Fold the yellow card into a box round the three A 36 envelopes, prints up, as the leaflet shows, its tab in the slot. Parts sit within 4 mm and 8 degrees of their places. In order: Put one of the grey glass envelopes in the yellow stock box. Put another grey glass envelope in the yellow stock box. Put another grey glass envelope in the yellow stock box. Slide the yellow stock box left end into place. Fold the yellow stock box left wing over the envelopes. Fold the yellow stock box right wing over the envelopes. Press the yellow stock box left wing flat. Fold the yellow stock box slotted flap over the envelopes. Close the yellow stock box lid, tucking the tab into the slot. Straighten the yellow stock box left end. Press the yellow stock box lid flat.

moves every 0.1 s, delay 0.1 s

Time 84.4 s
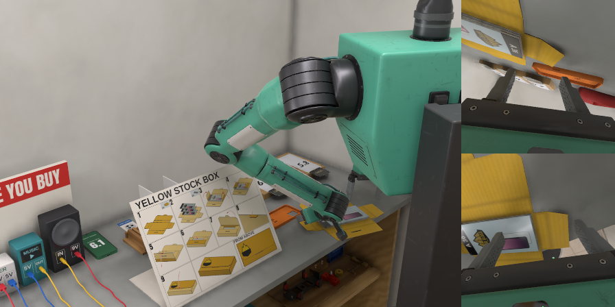C524 R613721660487599495592514536110e681664593 L563721633480558579408517464069e498637585

R499517501503499492500 L502515499e509506500
R499517500503499492500 L503514499
R500512499502500495500 L504510499
R500506498501500498500 L505505499
R500501498501500499500 L506499500
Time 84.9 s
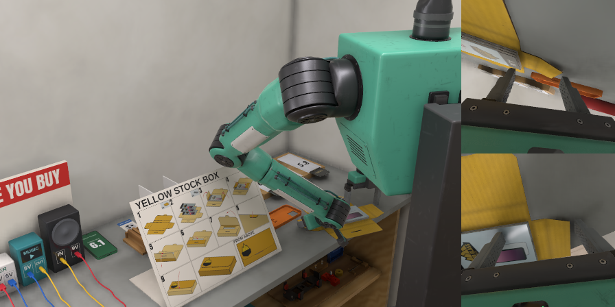C524 R612729661497600499593503537109e678664594 L565727633480558579408517464069e502640585

L506494502
L506490503
L508488503
L511489504
L512493503
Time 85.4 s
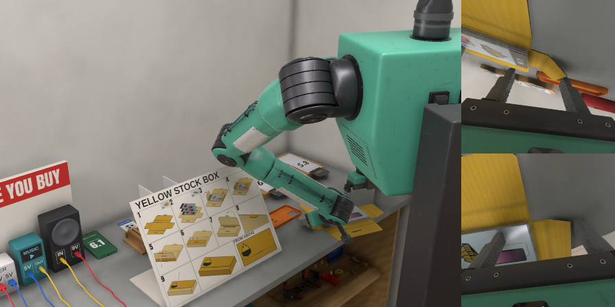C524 R612728661498600500593502537109e678665593 L569723634480559578408517464070e503639587

L511497503
L509502502
L507507501
L506509501
L504509501
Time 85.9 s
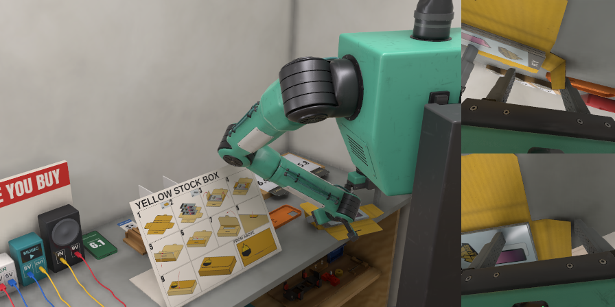C524 R612728661497600500593502537109e678665593 L573725636480559579408517464070e508641587

L502506500
L502503499
L502499499
L501497499
L501495500
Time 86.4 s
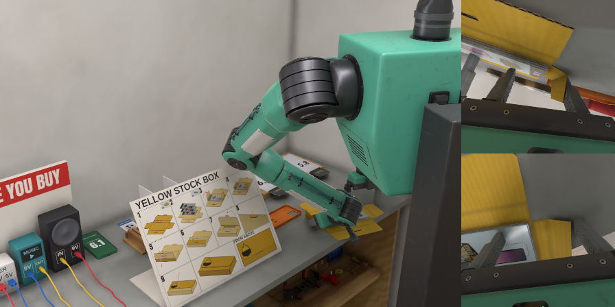C524 R612728661497600500593502537109e678665593 L574727636480558579408517464070e509642587

L501494500
L502493500
L503494500
L504495501e504496505
L505496501
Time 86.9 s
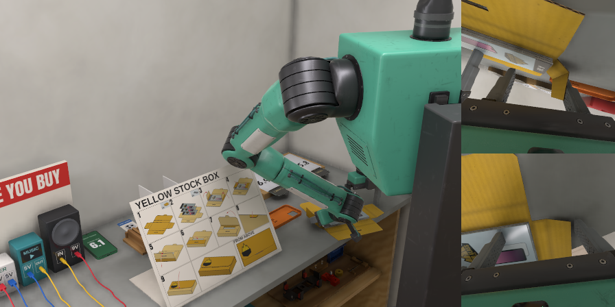C524 R612728661497600500593502537109e678665593 L575724637480559579408517464070e509641588

L506496502
L507497502
L506498502
L505498501
L503496500
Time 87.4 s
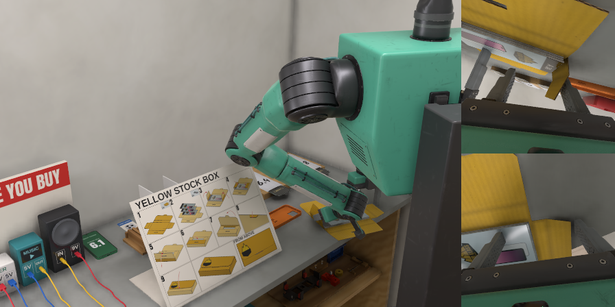C524 R612728661497600500593503537110e678665593 L578723638480559579408517464070e512641589

L502494499
L503493500
L506495501
L510497503
L511499503
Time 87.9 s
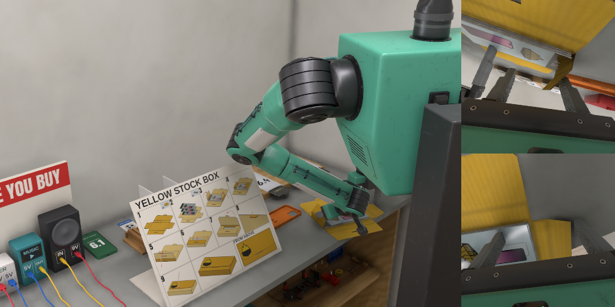C524 R612728661497600500593502537109e678665593 L581721639480558579408517464070e514640590

L512501503499500503500
L512504503498500505500
L511505503498500505500
L509505502498500504500
hold
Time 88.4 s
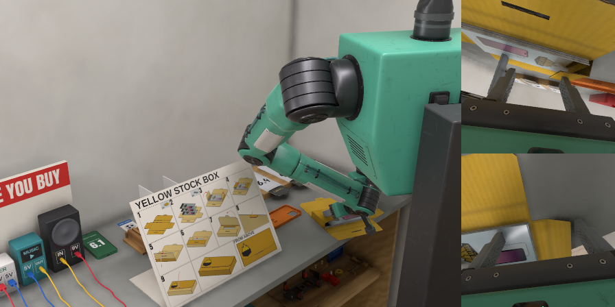C524 R612729661497600500593503537110e678665593 L588723642476559577407509464069e522642592

L501500499
hold
hold
hold
hold
L499500500
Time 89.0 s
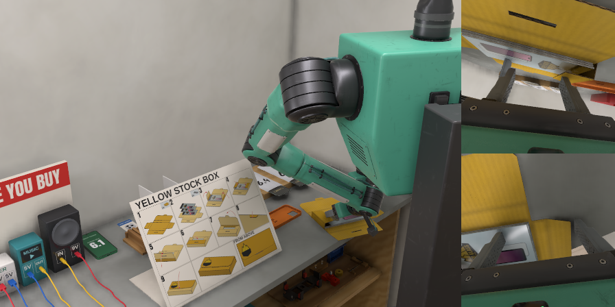C524 R612729661497600500593503537110e678665593 L588723642476560577407508464069e523642592

hold
L499500500
hold
hold
L500500499501500501500
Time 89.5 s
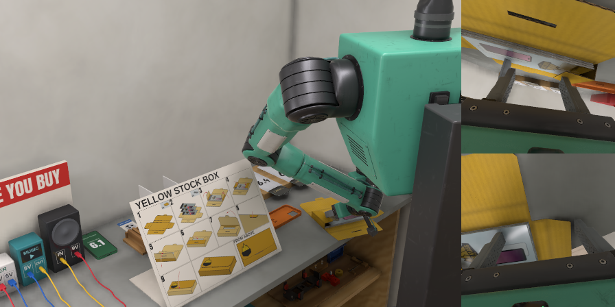C524 R612728661497600500593503537109e678665593 L588723642476560577407508464069e523642592

L500501499
L500503499
R500501498500500500500 L499505499
R501498498498500504500 L499504499
R501495498496500507500e502501497 L500503499
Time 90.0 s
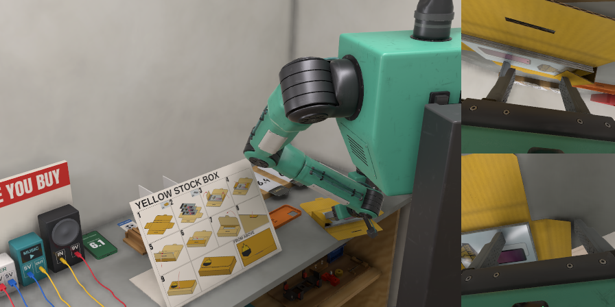C524 R612729661496600499593504537110e679665593 L588725642475559577407508464069e524643591

R500496499497500507500 L500502499500499499500
R498500499498500505500
R497501498
R494498497
R493494497
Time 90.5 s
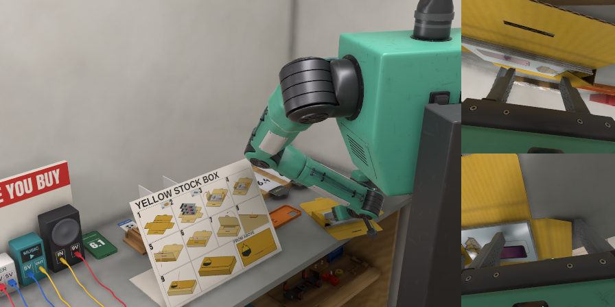C524 R611728660487599495592514536110e678665592 L588725642474558577407507463070e524643591

R493490497
R490488496
R487489495500500501500
R487493494
R489497495
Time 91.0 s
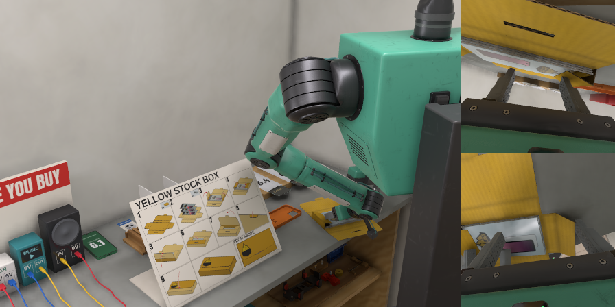C524 R607723659487599495592514536110e677665592 L588725642474558577407507463070e524644591

R491503496
R492507497
R494509498
R496509498
R497507498
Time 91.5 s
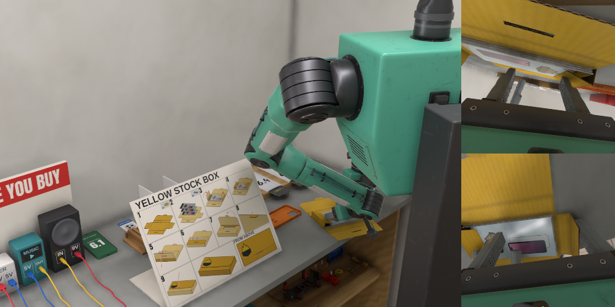C524 R603726657487599495592514536110e674666592 L588725642474558577407507463069e524644591

hold
R498499498
R497496498
R497494498
R496494498
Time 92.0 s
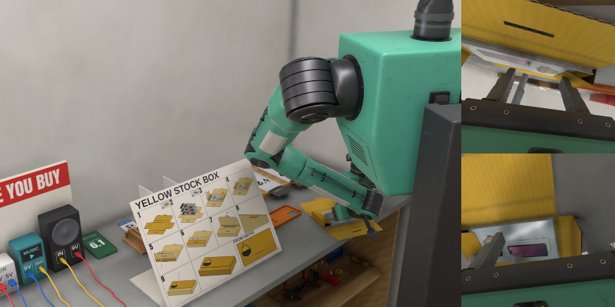C524 R603727657487599495592514536110e674666592 L588725642474558577407507463070e524644591

R496494498
R495494497
R494495497
R493496497
R492496497
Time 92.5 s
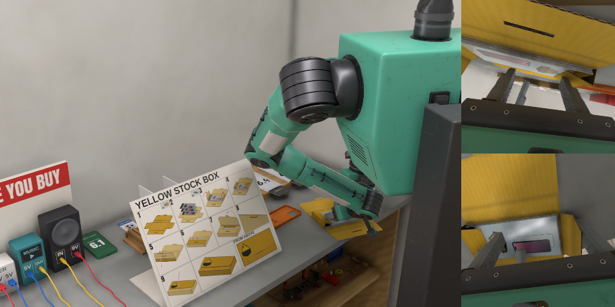C524 R601725656488599495592513536110e673666592 L588725642474558577407507463070e524644591

R492496497
R493497497
R494498497
R497496498
R499494499
